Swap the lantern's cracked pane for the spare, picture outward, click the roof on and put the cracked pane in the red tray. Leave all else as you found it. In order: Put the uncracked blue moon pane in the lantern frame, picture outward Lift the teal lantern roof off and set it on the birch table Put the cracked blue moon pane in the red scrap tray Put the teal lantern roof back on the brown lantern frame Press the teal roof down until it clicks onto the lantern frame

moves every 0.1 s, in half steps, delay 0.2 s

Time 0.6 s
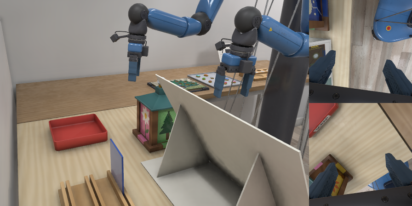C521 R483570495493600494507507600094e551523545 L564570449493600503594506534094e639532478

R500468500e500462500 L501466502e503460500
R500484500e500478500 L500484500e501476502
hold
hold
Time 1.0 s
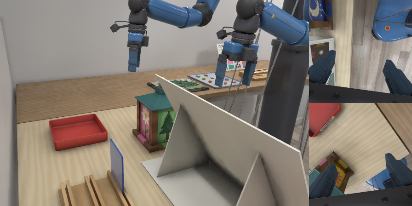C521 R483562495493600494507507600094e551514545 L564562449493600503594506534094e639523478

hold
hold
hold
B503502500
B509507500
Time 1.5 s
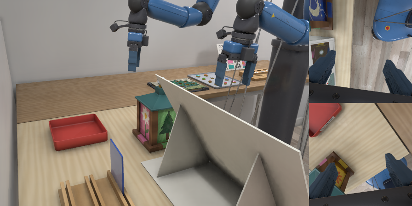C521 R483562495493600494507507600094e551513545 L564562449493600503594506534094e639522478

B517512500
B523517500
B528521500
B531524500
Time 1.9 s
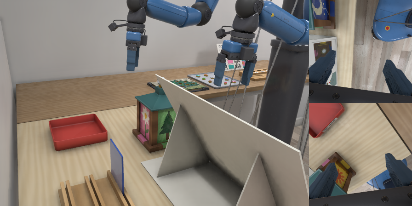C521 R480561491492599493507507600094e546513539 L560561445492600503594506534094e634522471

B532524500
B532523500
B529521500
B525519500
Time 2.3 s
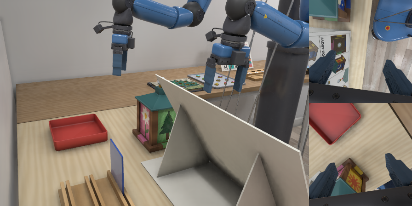C521 R470562477493600494507507600094e538513528 L550562431493600504594505534094e626522460

B519515500
B513510500
hold
hold
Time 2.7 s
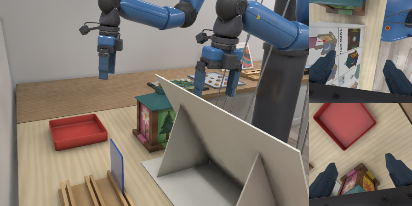C521 R461562466493600494507506600094e530513517 L542562420493600504594505535094e618522449

hold
hold
hold
hold
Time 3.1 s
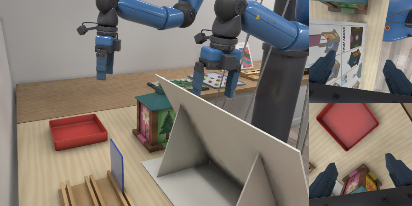C521 R461562465493600494507507600094e529513515 L542562419493600503594506535094e617522448

R512498490491512495466 L487488490501498504460
R533490486481526490500 L475468485502498512460
R553484485475538485500 L461446478501496517460
R567480481470546478500 L448428470501496523460
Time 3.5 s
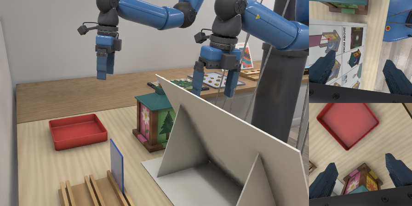C521 R462562464494599491511510599094e530513516 L540561418491600504593507535094e616522448

R575478478470550473500 L434426463503498526460
R576478477476550468500 L426434457505498525500
R582476477484550464500 L421446451505498519500
R588476478490550462500 L419458448507500515500
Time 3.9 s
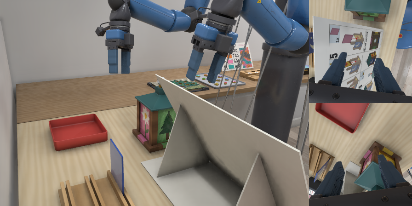C521 R476557460502596471545525586060e538518522 L529547412475597505590522537047e606524445

R584476483495546463500 L416472447509504511500
R576478489501540466500 L417486449512506506500
R556484493502528477500 L421512451517504499500
R533492496501516486500 L429540454521504494500
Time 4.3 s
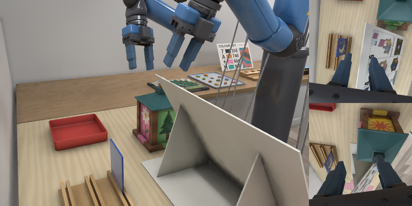C521 R494552456514590459579514560060e546521527 L511537400464593510587530538036e588524433

R516496497 L439562460521504488500
L448576465521504485500
R500500500502500499500 L455582467519500485500
L458582467517498486500
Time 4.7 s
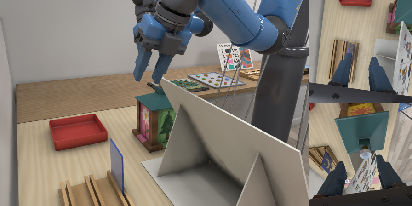C521 R503550455519589458588504548060e549522528 L495545390469592526590520539036e572520420

L461578468513496487500
L466568471508496491500
L476550481503496495500
L487532490499498496500
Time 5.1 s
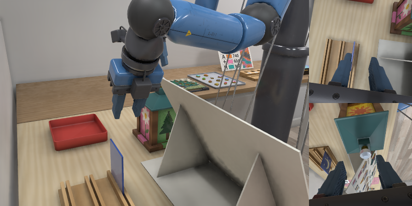C521 R503550454519589459588503548060e549522528 L484564382480590539591503541036e557510408

L495516497
L500504500
hold
hold
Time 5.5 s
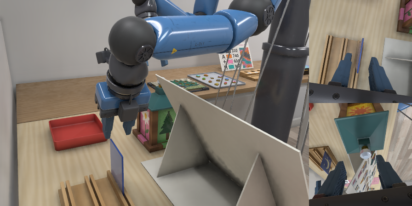C521 R503550454519589459588503548060e549522528 L481570380482590540591500542036e554507406

hold
hold
L498512504500498500488
L498526507
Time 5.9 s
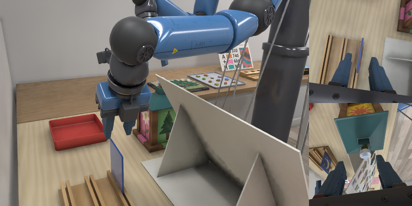C521 R503550455519589459588503548060e549522528 L481570380481590539591500542036e554508406

L497544513
L494556512
L496554511500500500500
L498542507
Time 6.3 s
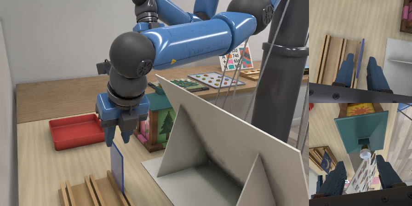C521 R503550455519589459588503548060e549522528 L480578382481590539590500543024e553507406

L498528504
L500518503
L500508503
hold
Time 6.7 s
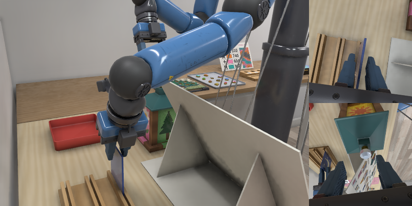C521 R503550454519589459588503548060e549522528 L480587383481590540590500543024e550505404

L500500500
L500500500500500500477
hold
hold
hold
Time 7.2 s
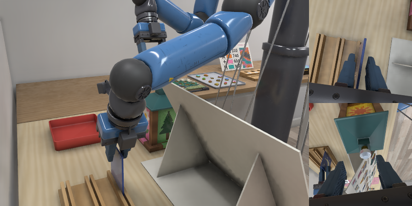C521 R503550455519589459588503548060e549522528 L480587383481590539590500543024e550504405

hold
hold
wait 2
R504504505500504497500 L500482500
R508506509501506494500 L500462500
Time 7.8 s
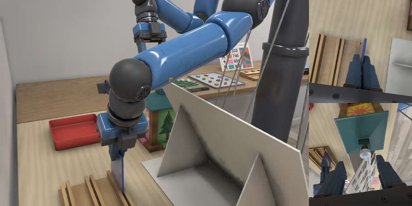C521 R503550455519589459588503548060e549522528 L480587383481590539590500543007e550504405

R507508512503506497500 L501440507
R507508512506504501500 L500426518500500503500
L499428547498500510500
L499436575496500514500
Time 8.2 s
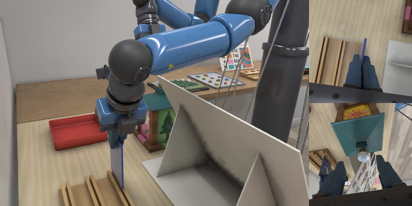C521 R504551457519589460590500544060e551523530 L479575385480590539590501543007e555509409

L500442588493498516500
L502442591490498516500
L505442591490498516500
L506444590491496515500
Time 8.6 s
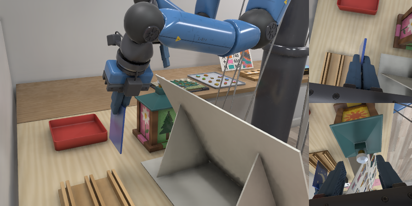C521 R504551457519590460590500544060e551523530 L479563400471590534589513544007e563516419

L508444589491496515500
L510444588491496515500
L510446582491498515500
L510452572493498513500
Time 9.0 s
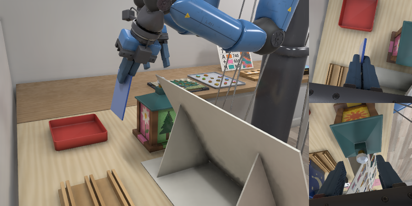C521 R504551457519590460590500544060e551523530 L481550420460588525585526545007e575522430

L509466552496498508500
L505480532498500504500
R500500500 L501490514500500503500
hold
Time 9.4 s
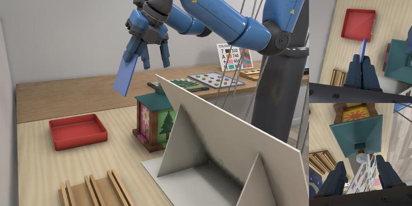C521 R504551457519590460590500544060e551523530 L483541434452586520582535545007e582524436

hold
R503512495501500502490
R507526489
R512544483
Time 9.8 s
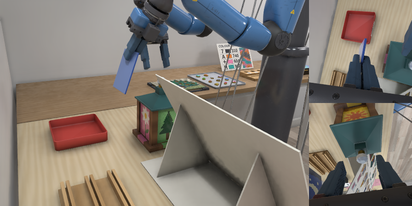C521 R504552457519590460590500544060e551523530 L483540435451585520582536545007e583524436

R515556477
R512552477
R510542481
R507530487
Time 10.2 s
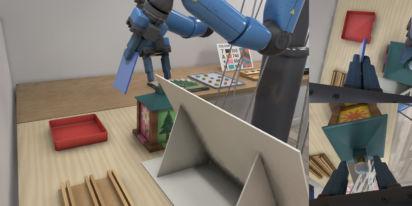C521 R507562453519590461590500544050e552523530 L483540435451585520582536545007e583524436

R505518493
R503508497
hold
R500500500
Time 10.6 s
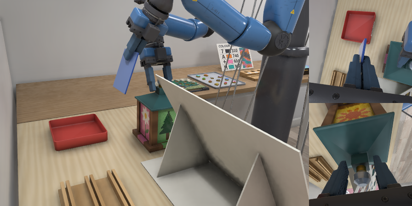C521 R508568450519590461590500544050e553523529 L483540435451585520582536545007e583524436

R500498500500500500460
R500498500500500500460
R500500500500500500460
hold
R500500500500500500464
hold
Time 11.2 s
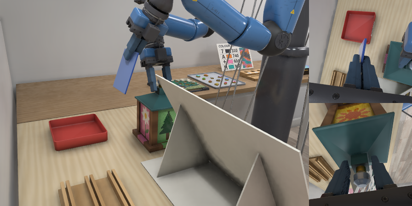C521 R508568450519590461590500544036e553523530 L483540435451585520582536545007e583524436

hold
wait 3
R500482500
R498466504
R491458520
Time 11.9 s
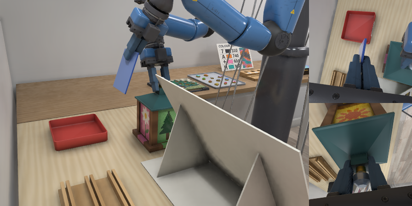C521 R508567450519590461590501544031e553523529 L483540435451585520582536545007e583524436

R483462542
R472478570500502497500
R461494588
R456502598
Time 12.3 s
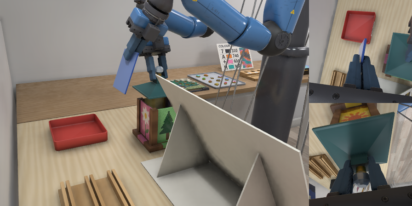C521 R505560456519590461590500544031e553523531 L483540435451585520582536545007e583524436

R457510597500500503500
R465532590
R475556580500502500500
R486580563502500499500
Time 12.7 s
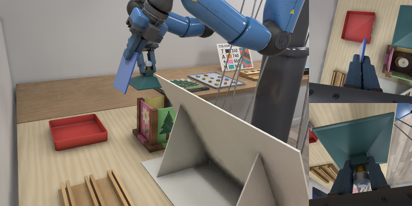C521 R496562478519590460590501543031e555524536 L483540435451585520582536545007e583524436

R494596546503498500500
R499602537
R501600533
R501590523503500503500
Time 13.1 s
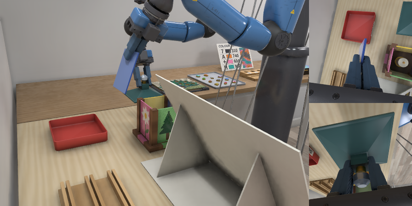C521 R493580490520590460590500543031e557525539 L483540435451585520582536545007e583524436

R500574513
R501552504
R501530502500500500500
R500512500
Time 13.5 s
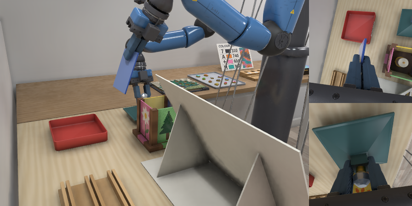C521 R493599495519590461590500544031e556524539 L483540435451585520582536545007e583524436

hold
hold
R500500500500500500521
hold
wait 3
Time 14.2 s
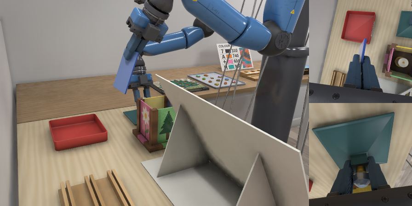C521 R493602495519590461590500544031e555524539 L483540435451585520582536545007e583524436

hold
hold
hold
hold
hold
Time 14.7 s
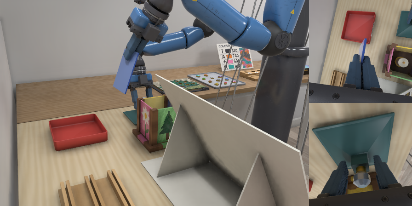C521 R493602495519590461590500544052e555524539 L483540435451585520582536545007e583524436

R498484507
R494466515500500500478
R491448523
R491436523
R503440503
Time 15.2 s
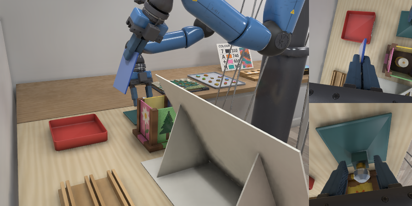C521 R492598496519590461590500544052e556524540 L483540435451585520582536545007e583524436

R518452478497498497500
R535458448
R546458429497498497500
R552460424
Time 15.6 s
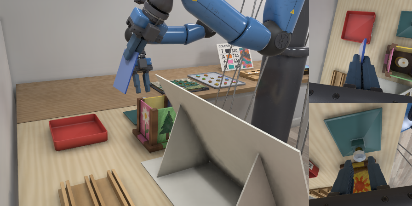C521 R493586497519590460590500544030e559525540 L483540435451585520582536545007e583524436

R553460423
R554462420
R553466423498500501500
R550476428
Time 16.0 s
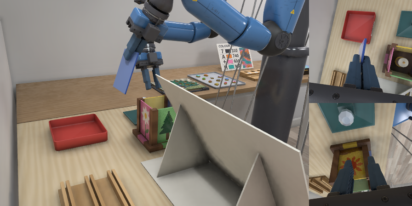C521 R504577480520589460589500545030e563525541 L483540435451585520582536545007e583524436

R543488436500502500500
R532496453
R520500474500500500500
R510500490
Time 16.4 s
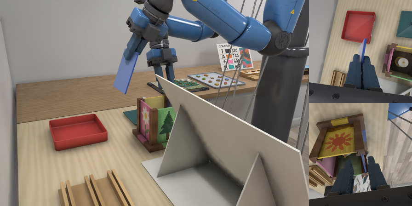C521 R515571465519590460590500544030e563525540 L483540435451585520582536545007e583524436

R503500497
R500500500
hold
R500502497500500500492
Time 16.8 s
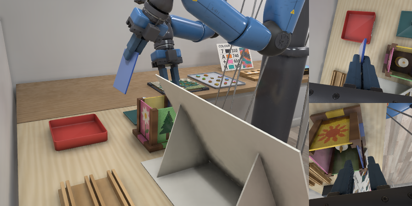C521 R517571461519590461590500544030e563525540 L483540435451585520582536545007e583524436

R504516492
R507534487
R510548481
R511550478
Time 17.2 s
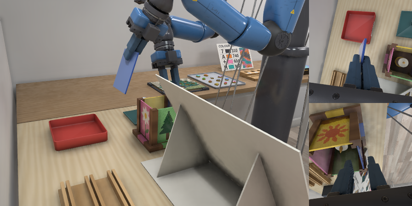C521 R518573460519590461590500544030e563525540 L483540435451585520582536545007e583524436

R509538482
R506524488
R502512496
hold
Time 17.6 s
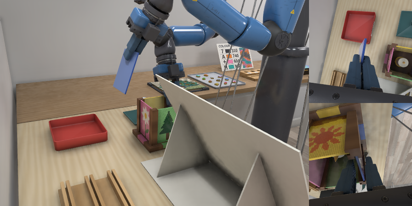C521 R520583456519590461590500544022e562525538 L483540435451585520582536545007e583524436

hold
R501498502500500500478
hold
hold
hold
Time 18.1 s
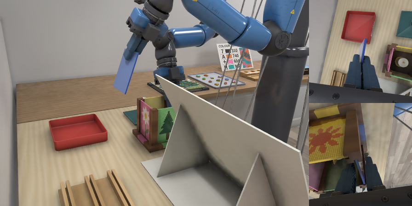C521 R520584455519590461590500544022e562525538 L483540435451585520582536545007e583524436

hold
hold
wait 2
R500482500
R500462500
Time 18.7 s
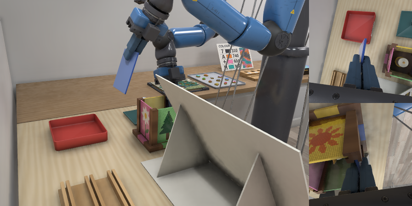C521 R520584456519590461590500544007e562525538 L483540435451585520582536545007e583524436

R500440500
R502422499
R500412497
R500412500
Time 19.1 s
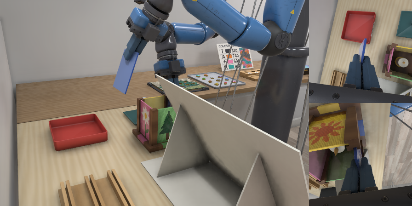C521 R520577456519590461590500544007e562525538 L483540435451585520582536545007e583524436

R500414500
R496418498
R476434502500502503500
R451458506498502507500
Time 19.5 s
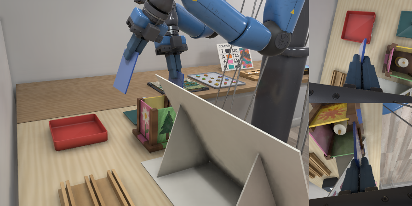C521 R520557456519590461590500544007e560525536 L483540435451585520582536545007e583524436

R421484510494502512500
R399504512494502515500 L503500503
R389508513494500518500 L516506510502500496500
R388508514492498519500 L533512522506500492500
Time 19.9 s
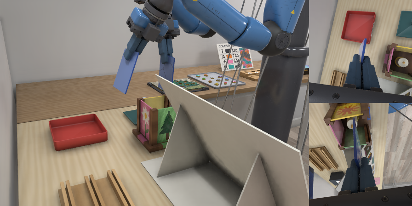C521 R509547457514590459590506543007e555524532 L483540435451585520582536545007e583524436

R389508513495498519500 L560518539513500487500
R391508512496498521500 L581526552516502482500
R392506503496498521500 L591528558516502479500
R390504494495498519500 L592526556515504477500
